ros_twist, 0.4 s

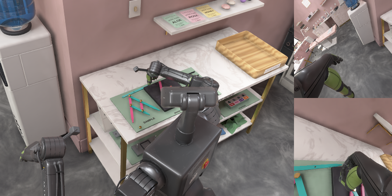R 524 -478 74, 2 1 -100, 63 -77 0, 0, tips 17 40 106, 19 51 108, 6 43 73, -10 41 65, -22 39 58. L 344 372 357, 0 0 -100, -100 0 0, 96, tips 15 12 123, 21 -106 124, 4 -106 125, -13 -107 122, -28 -104 102. Base. Camera -272 678 1289, 41 -60 -69, -78 -62 7

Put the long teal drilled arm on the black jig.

right_twist: {linear: {x: 0.067, y: 0.075, z: -0.014}, angular: {x: -0.01, y: 0.02, z: 0.43}}
right_gripper: {position: 0.012}
right_thumb: {thumb_x: 0.000, thumb_y: -0.031, thumb_z: 0.001}
right_index: {index_x: -0.006, index_y: 0.036, index_z: 0.002}
right_middle: {middle_x: 0.000, middle_y: 0.000, middle_z: 0.004}
right_ring: {ring_x: 0.000, ring_y: 0.000, ring_z: 0.003}
right_little: {little_x: 0.000, little_y: 0.000, little_z: 0.003}
left_twist: {linear: {x: 0.001, y: 0.001, z: -0.001}, angular: {x: 0.00, y: 0.00, z: 0.00}}
left_gripper: {position: 0.096}
left_thumb: {thumb_x: 0.000, thumb_y: 0.000, thumb_z: 0.000}
left_index: {index_x: 0.000, index_y: 0.000, index_z: 0.000}
left_middle: {middle_x: 0.000, middle_y: 0.000, middle_z: 0.000}
left_ring: {ring_x: 0.000, ring_y: 0.000, ring_z: 0.000}
left_little: {little_x: 0.000, little_y: 0.000, little_z: 0.000}
cmd_vel: {linear: {x: 0.000, y: 0.000}, angular: {z: 0.000}}
